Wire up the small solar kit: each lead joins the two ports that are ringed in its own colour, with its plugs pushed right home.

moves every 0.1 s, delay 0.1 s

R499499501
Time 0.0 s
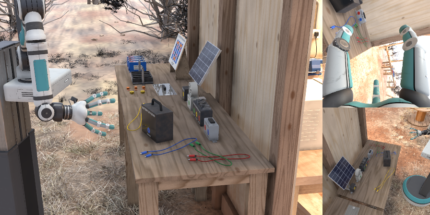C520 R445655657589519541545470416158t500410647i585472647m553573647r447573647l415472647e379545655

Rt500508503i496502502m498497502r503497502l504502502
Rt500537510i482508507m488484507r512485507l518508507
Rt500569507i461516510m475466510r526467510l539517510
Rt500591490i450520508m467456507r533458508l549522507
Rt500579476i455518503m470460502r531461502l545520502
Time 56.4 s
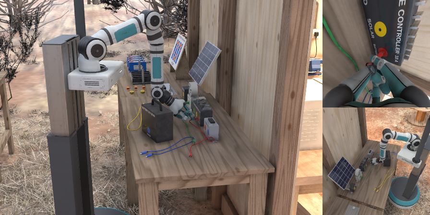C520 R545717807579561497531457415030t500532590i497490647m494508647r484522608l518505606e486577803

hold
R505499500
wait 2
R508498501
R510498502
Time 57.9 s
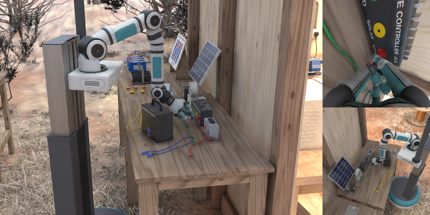C520 R545717808579561497531457415030t500532590i502490649m498509648r484522608l518505606e486577803

R492501498i499503499m501496499
R493500498i492502497m495494497
Ri490501495m492492495
Rm492491495
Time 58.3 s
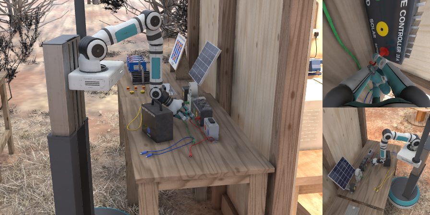C520 R543717807580561498530457415030t500532591i503491650m503510651r484522608l518506606e486578804

Ri498502499m496493497
Ri499501500m496493497
Ri508504503m503504501
Ri510505503m504507502
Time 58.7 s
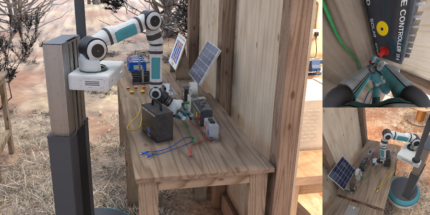C520 R543717807580561498530457415029t500532591i498493647m503508651r484522608l518506606e486578804

Ri510506503m505506502
Ri512510502m506506501
Ri512511502m506506501
Ri512511501m505506501
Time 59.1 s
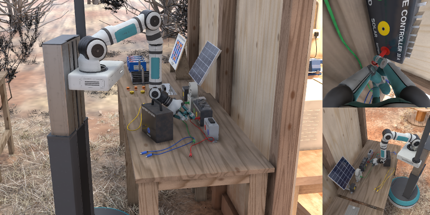C520 R542717807579561498531457415035t500532590i504498648m509515653r484522608l518506606e486578804

Ri512510501m505507501
Rm505507500
Ri511508501m505507500
Ri511507501m505507500
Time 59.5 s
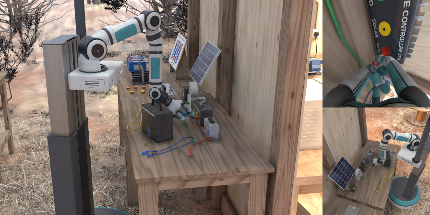C520 R542718807579561498531457415041t500532591i509499648m514523653r484522608l518506606e486578804

Ri509500501m503504499
Ri505489501m503503499
Ri504484501m501501498
R499498499i504487500m503503498
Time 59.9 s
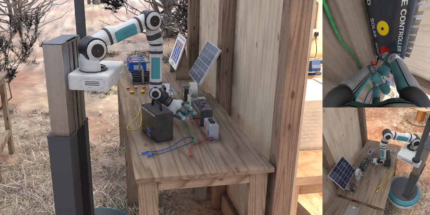C520 R543717807579561498530457415046t500532590i519500649m518528652r484522608l518506606e486577804

R495487497502502502500i507494500m504503498
R491474494505506504500i508499499m503503498
R492473485509513509500i509500499m501501498
R496479475514520514500i508499499m500499497
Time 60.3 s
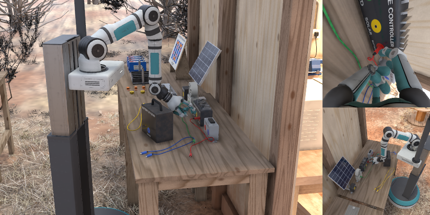C520 R540711805576565496527462411048t500532591i525491648m521530650r484522608l518506606e484571802

R501486469517525515500i507498499m499498497
R503490467516527514500
R504493465514529512500
R505495464513530510500
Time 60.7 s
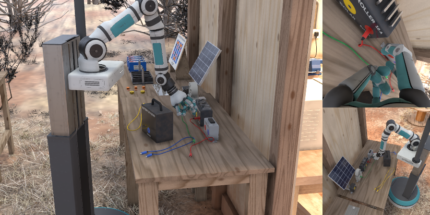C520 R541706792557581488496488401046t500532590i532489647m520528647r484522608l518506606e482557790

R504498465510531507500
R503500467507532505500
R502502471505531504500
R502503473504531503500
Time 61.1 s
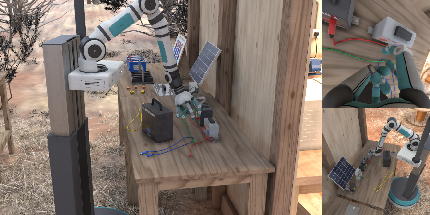C520 R543705777540589477452499412047t500532591i533489647m520528647r484522608l518506606e484554781

R502504473503531503500
R502504473501531504500
R501505473500531505500
R500506474499531505500
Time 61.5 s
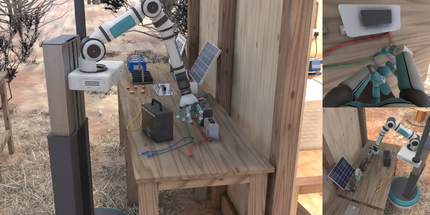C520 R544708765522591465418498443046t500532590i533489647m520528647r484522608l518506606e488557776

R499508479499528506500
R498510484499523506500
R498514490499516505500
R498516494500510503500
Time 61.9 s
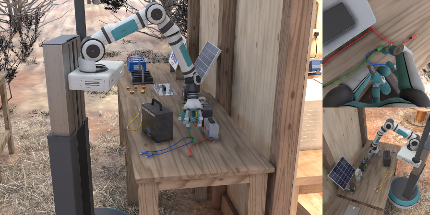C520 R544712757499592460403489478047t500532591i533489647m520528647r484522608l518506606e493565772

R499511497500505501500
R499504498
hold
hold
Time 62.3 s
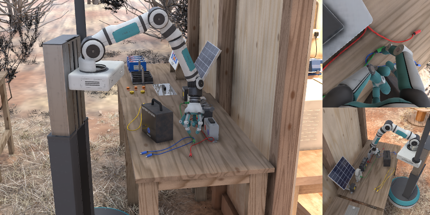C520 R544716756495591460402488484046t500532591i533489647m520528647r484522608l518506606e496571772

hold
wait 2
R501506499500501500500
R503514498500502500500
R503518498500502500500
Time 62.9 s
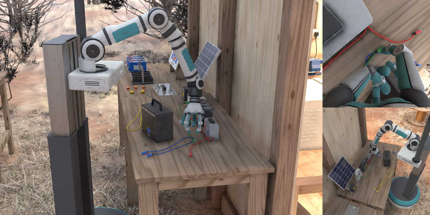C520 R544717756495591460402488485047t500532591i533489647m520528647r484522608l518506606e497572772

R502516499
R500513499500501500500
R499509499
R499504499
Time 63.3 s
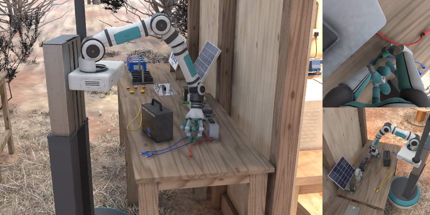C520 R545725756493591460402487487046t500532590i533489647m520528647r484522608l518506606e499579772

hold
hold
hold
Ri492503501m495493501
hold
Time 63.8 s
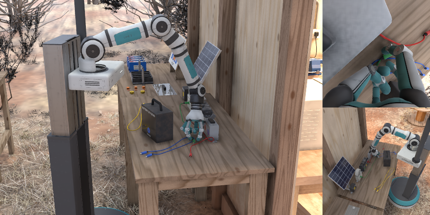C520 R545726756493591460402487487047t500532591i533489647m520528647r484522608l518506606e500580772

Ri492503501m495493501
Ri492503501m495493501
Ri492503500m495493500
Ri492503500m495493500
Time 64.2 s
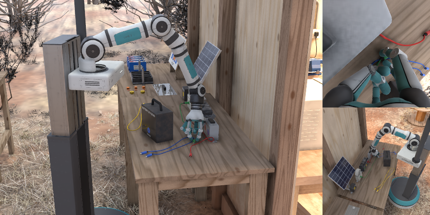C520 R545726756493591460402487487040t500532590i524492649m514520648r484522608l518506606e500580772

Ri490503499m495493499
Ri491503499m494492498
Ri490502498m494491497
Ri488503496m493490496
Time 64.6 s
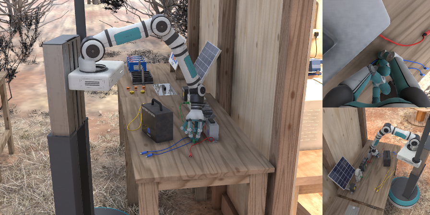C520 R545725756493591460402487487034t500532591i517495650m509513648r484522608l518506606e500580772

hold
Ri490503496m493488494
Rm494486492
Rm495487493
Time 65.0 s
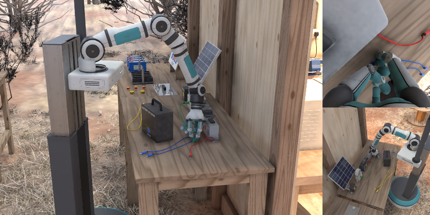C520 R545725755493591459402487487031t500532591i514494649m505511648r484522608l518506606e500579772

hold
Ri493504497m497489495
Rm498490495
hold
